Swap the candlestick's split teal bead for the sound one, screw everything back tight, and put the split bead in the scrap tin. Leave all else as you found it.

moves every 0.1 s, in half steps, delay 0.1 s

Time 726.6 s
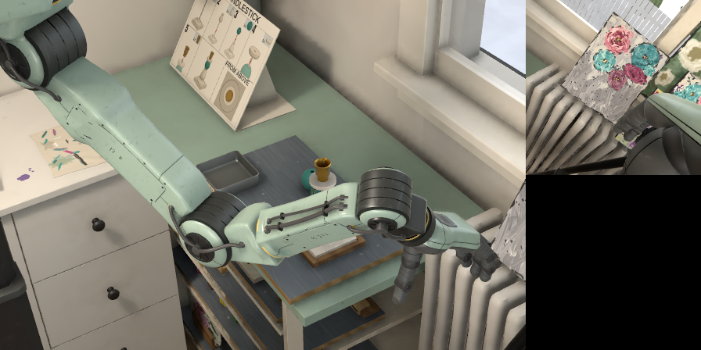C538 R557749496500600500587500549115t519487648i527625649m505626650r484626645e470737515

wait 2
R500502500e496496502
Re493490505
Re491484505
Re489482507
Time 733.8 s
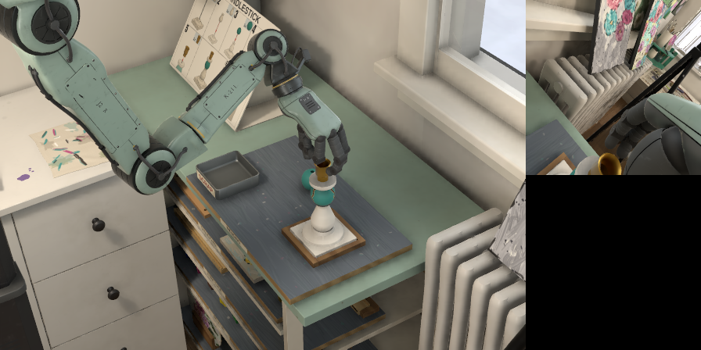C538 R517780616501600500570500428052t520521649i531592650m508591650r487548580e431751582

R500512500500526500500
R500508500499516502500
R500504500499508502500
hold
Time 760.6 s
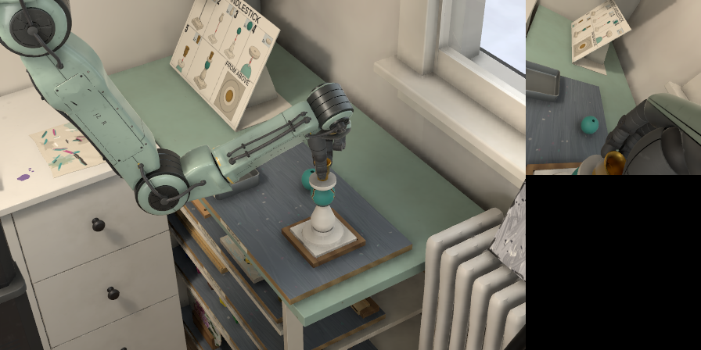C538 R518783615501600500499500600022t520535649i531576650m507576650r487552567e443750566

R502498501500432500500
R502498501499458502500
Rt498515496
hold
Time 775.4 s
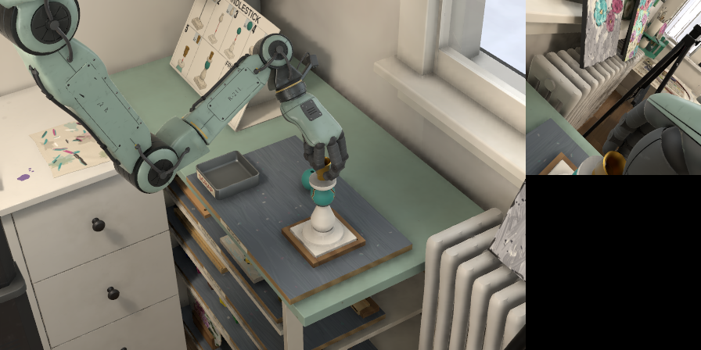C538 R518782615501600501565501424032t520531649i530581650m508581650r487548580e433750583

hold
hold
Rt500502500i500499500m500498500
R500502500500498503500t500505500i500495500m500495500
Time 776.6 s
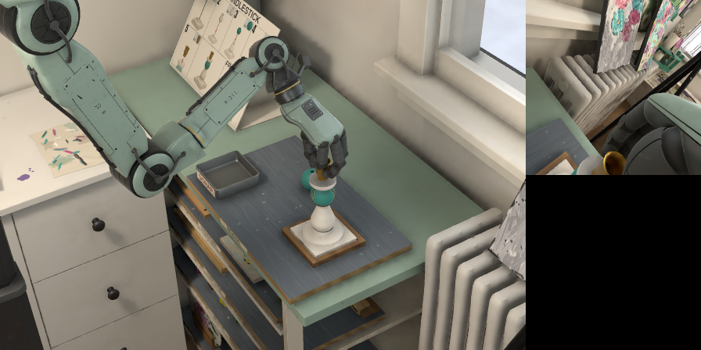C538 R518782615499600500580500440022t520534649i530576650m508576650r487548577e429753578

R501500498501424498500r500500497
R501498498501426498500r500501497
R500500500501430498500r500501497
R500500500501432498500
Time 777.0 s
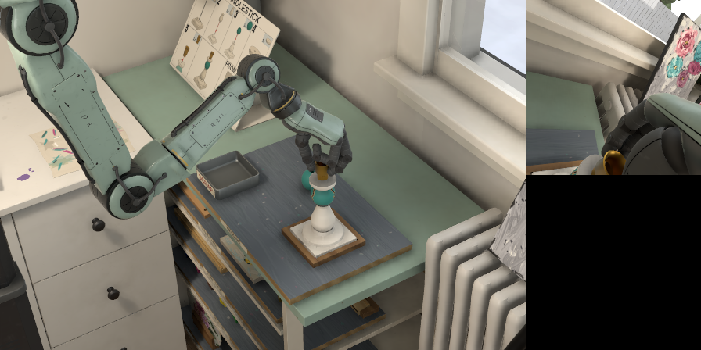C538 R518782615500600500600500493022t521535649i530576650m508576650r487549573e421756569

R501498498503432500500t499515496r500501497
R501500498502434501500
R500500500500434500500
R500498500500432500500r500501498
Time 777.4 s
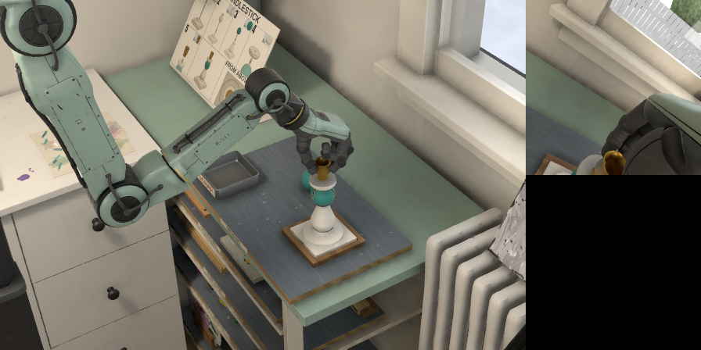C538 R518782615500600500590500543022t521535649i530576650m508576650r487550569e420757564

R500498500502430501500
R500500500502430501500
R500498500502428501500
R500498500502424501500
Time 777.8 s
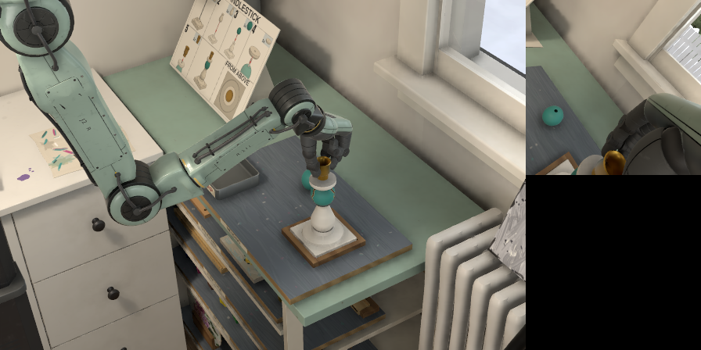C538 R518782615500600499562500579022t520535649i530576650m508576650r487551567e428755564

R500500500502420501500
R500500500500416500500
R500498500499412502500
R500498500499420502500
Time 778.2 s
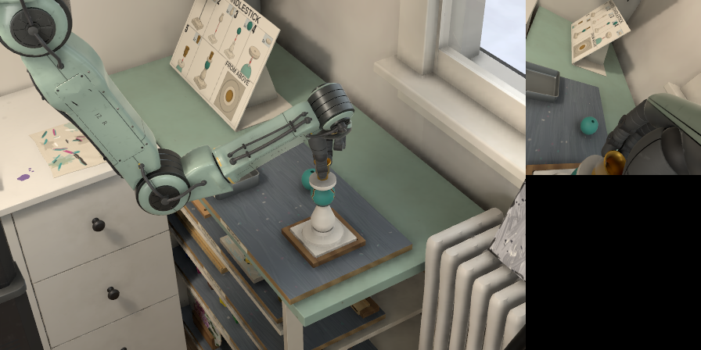C538 R518782615501600500499500600022t520535649i530576650m508576650r487551567e443750566

R500498500499434502500
R498498499499460502500
R498498499500484500500
hold
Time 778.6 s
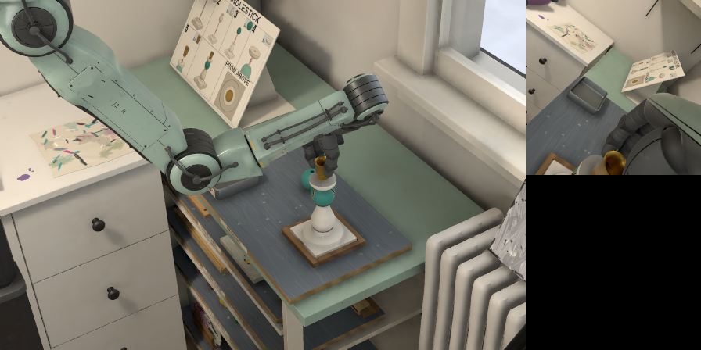C538 R518782615500600500452500588022t520535649i530576650m508576650r487551567e456743570

hold
R500498500499506502500t499509498i500496499m500496499
R500498500499516502500t500501500i500499500m500499500
R498500499500544500500t500499500i500501500m500501500
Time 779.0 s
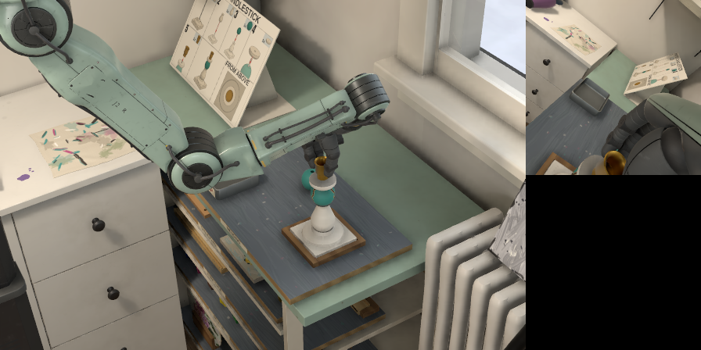C538 R518782615500600500452500588022t520535649i531576650m508576650r487551567e456743570

R498500499500572500500
R498500499500584500500t501500500i500501500
R500500500501588498500t501500500i500501500m500500499
R500500500501586498500t501497500i499504500m500503500
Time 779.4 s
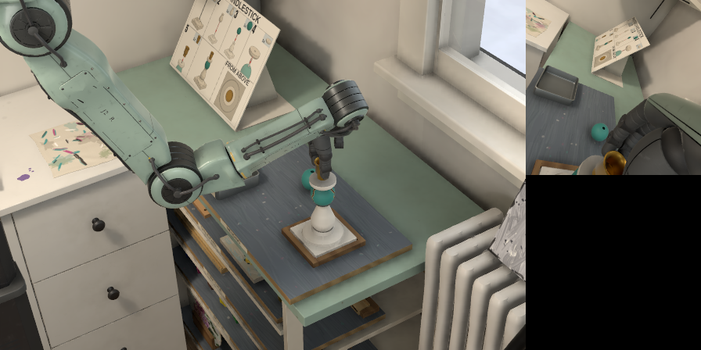C538 R518782615499600499496501600026t519533649i531578650m509578650r487551567e445749566

R500500500500580497500m500503500
R500500500498576499500i500502500m500503500r500500501
R499500502500574500500m500501500r500498506
R500502500500572497500t499500500r500497508
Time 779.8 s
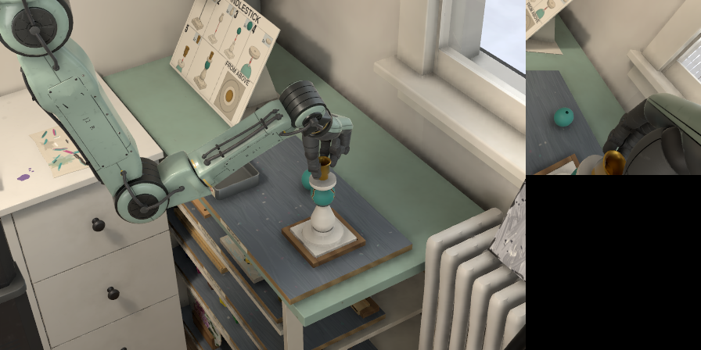C538 R518782615499600500555501584032t520530649i530582650m509581650r487551567e429755564

R500502500500570497500r500498508
R500500500498568499500r500500506
R500498500498568499500r500500504
R499500502498568499500
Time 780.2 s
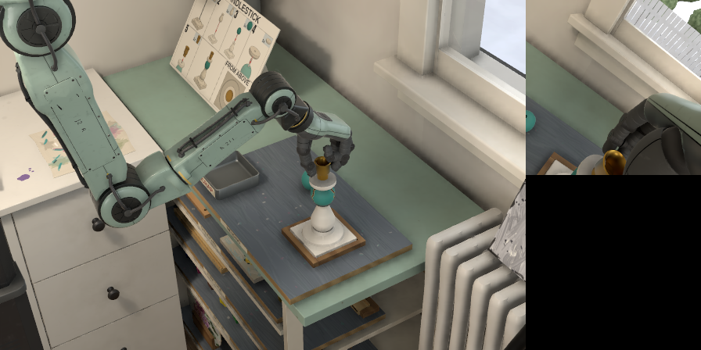C538 R518782615499600500590501544032t519530649i531581650m509582650r487548577e421757564

R499502502498568499500
R502500501498570499500r500500501
R502500501498572499500
R502500501497574500500
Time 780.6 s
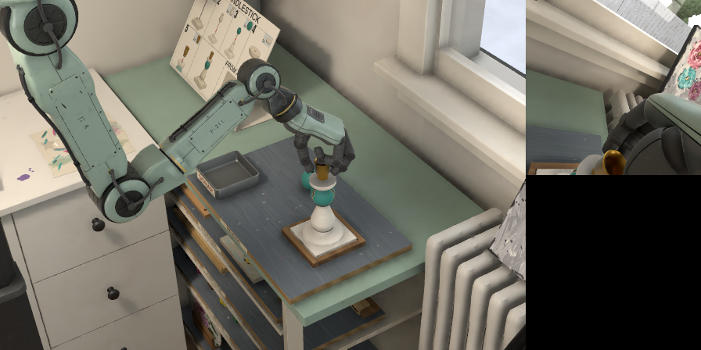C538 R518782615500600501600500493032t519530649i531581650m509582650r487548579e421757568

R500500500499578502500
R500498503499582502500
R500500503497578500500
R500498500497568500500
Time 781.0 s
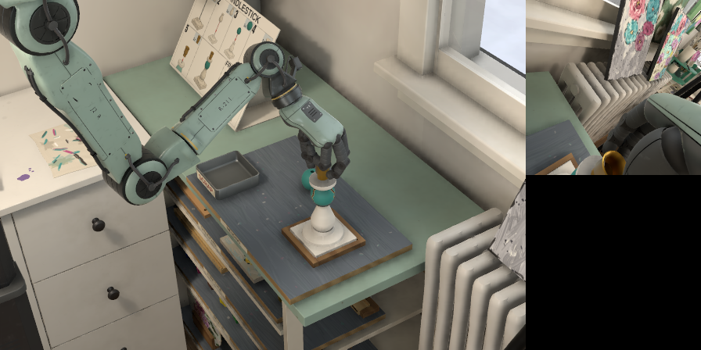C538 R518782615500600501578501438032t519530649i531581650m509582650r487548580e429753578

R500498500499542502500
R500498500499516502500
hold
hold
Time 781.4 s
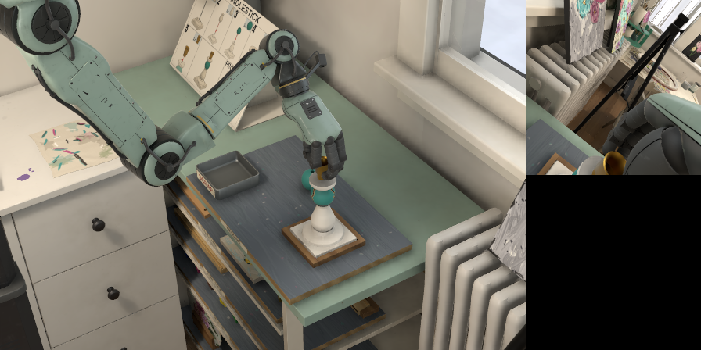C538 R518782615501600500554500416032t519530649i531581650m509582650r487548580e435749585

Rt500502500i500498500m500498500
R502502501500498500500t500506500i500495500m500495500
R502502501500496500500i500494500m500495500
R500500500500494500500t500501500i500494500m500495500
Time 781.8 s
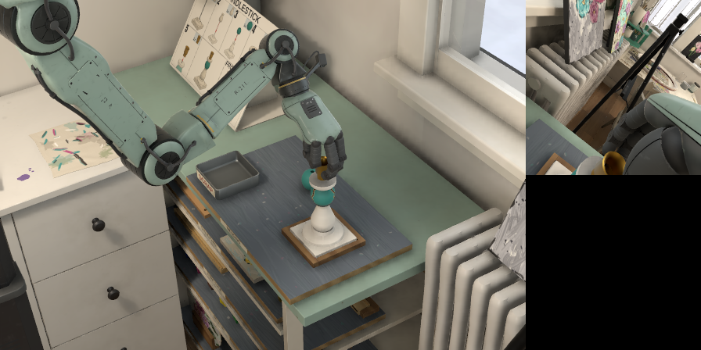C538 R518782615500600500554500416029t519532649i531579650m509580650r487548580e435749585

R500500497500490500500t500502500i500497500m500499500
R500500497500480500500t501508498i499497499m499497499r500500499
R500500500500456500500t501515496i499495498m499495498r500500496
R500500500500432500500t501519494i499494497m499494497
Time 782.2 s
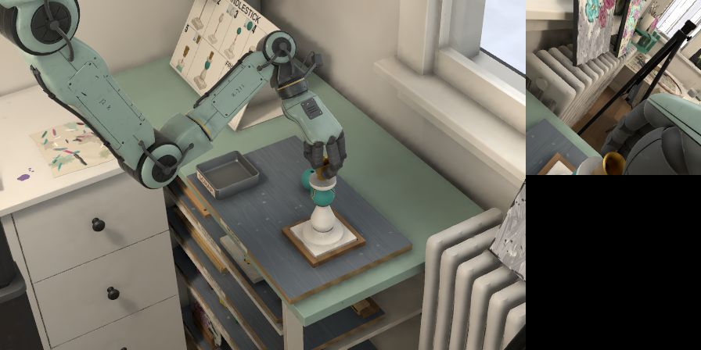C538 R518782615500600500562500421025t520532649i531576650m508577650r487548580e433750583

R500500497500420500500t500517495i499493498r500500496
R500500497501420498500m500493497r500500497
R500498497501422498500t499516496i499492498r500500497
R500498497501426498500r500501497
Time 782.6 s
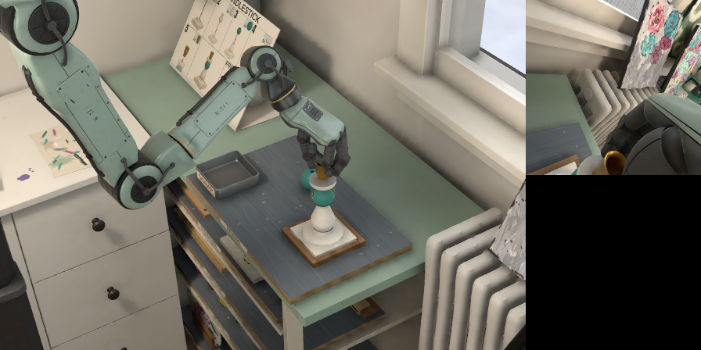C538 R518782615500600500594500466022t521535649i531576650m507576649r487548574e424755573

R501500498501430498500r500501497
R501498498501432498500
R500498497502432501500r500501497
R502500497502432501500
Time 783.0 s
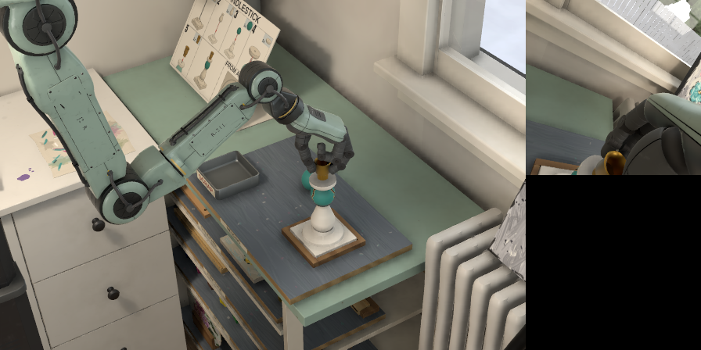C538 R518782615500600499598500519022t520534649i531575650m508576649r487549571e420757566

R501498498501432498500
R501498498501430498500t498516496m500493498r500501498
R501498498502428501500
R502498497502428501500
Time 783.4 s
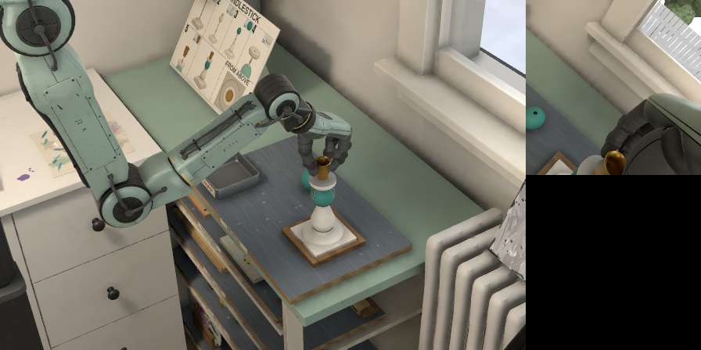C538 R518782615500600499576500566022t520535649i531575650m508576650r487550568e423756564

R504498498502426501500
R501498498500422500500
R501496498500420500500
R503496500500416503500
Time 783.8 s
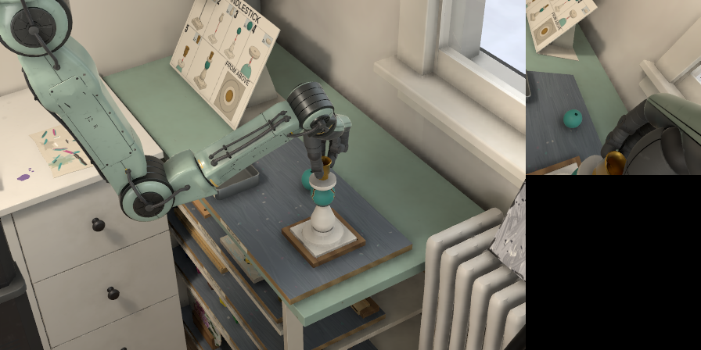C538 R518782615501600500528500596022t518535649i531575650m508577650r487551567e435753565

R503496500500412503500
R503496500502420501500
R500496500500434500500
R500496500499460502500
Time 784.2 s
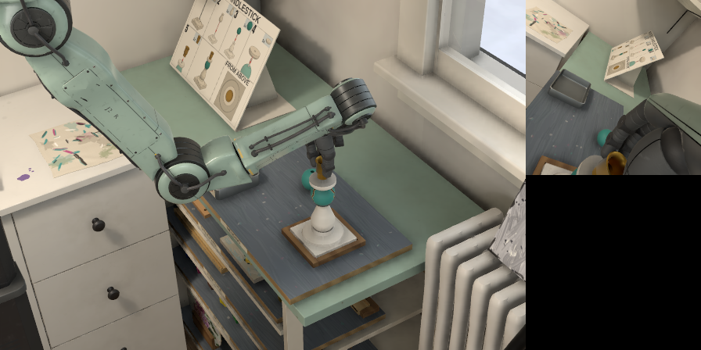C538 R518782615501600500467500594022t518535649i531575650m508577650r487551567e452746568

hold
Rt502515496m500491496r500501500
hold
R500498500
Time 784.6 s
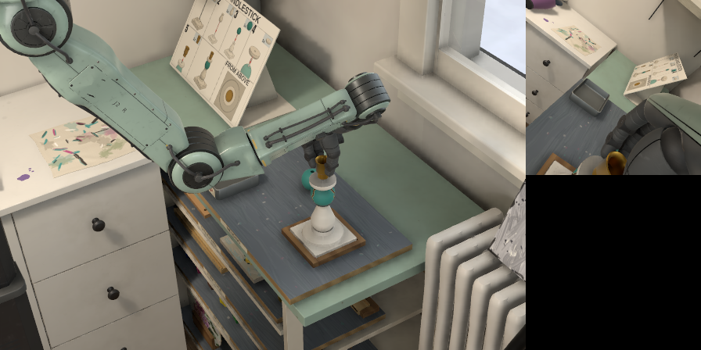C538 R518782615500600500451500587022t518535649i531575650m508577650r487551567e456742570

R500492500500506500500
R499486502500514500500
R495482503500522500500
R488480508500528500500
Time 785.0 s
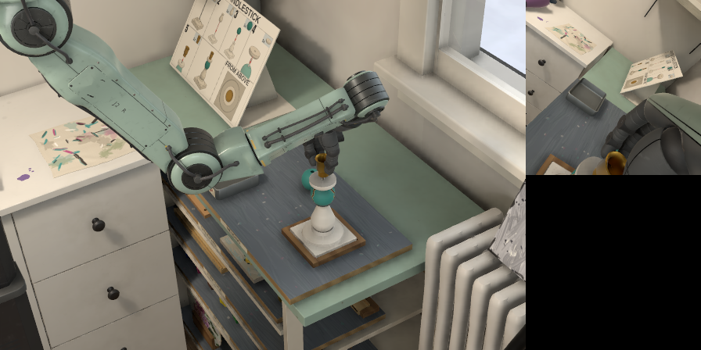C538 R518780615500600500454500589022t518535649i531575650m508577650r487552567e456743570

R473484522500532500500
R457494538500534500500
R449498544500534500500
R448498543500534500500t503516496
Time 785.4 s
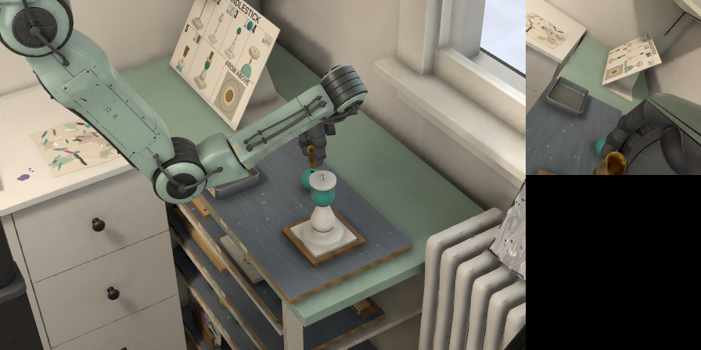C538 R514777618500600500475500597022t518535649i531575650m508577650r487552567e447748569

R449502541500534500500
R452510541501534498500
R458536536503534500500
R466562529502530501500
